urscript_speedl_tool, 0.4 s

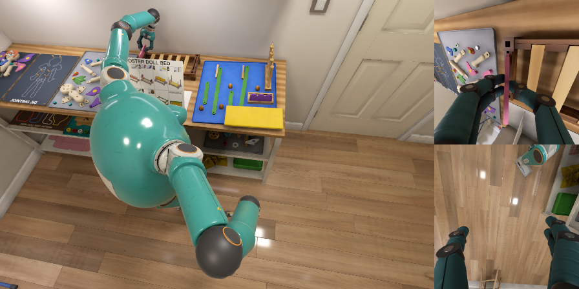R 63 960 193, 0 100 1, -1 -1 100, 126, tips 0 -75 146, 12 74 147, -12 74 147. L -522 890 1256, -52 85 -5, 84 50 -20, 0, tips 0 9 145, 12 -8 146, -12 -7 146. Base. Camera 1024, -5 86 51, 100 5 0

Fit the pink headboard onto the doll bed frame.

speedl(in_tool([0.000, 0.000, 0.000, 0.00, 0.00, 0.00]), a=5) # right
rq_move(0) # right
set_thumb([0.000, 0.000, 0.000]) # right
set_index([0.000, 0.000, 0.000]) # right
set_middle([0.000, 0.000, 0.000]) # right
speedl(in_tool([0.000, -0.025, 0.006, -0.35, 0.01, -0.02]), a=5) # left
rq_move(255) # left
set_thumb([0.000, 0.000, 0.000]) # left
set_index([0.000, 0.000, 0.000]) # left
set_middle([0.000, 0.000, 0.000]) # left
set_base([0.000, 0.000, 0.000])
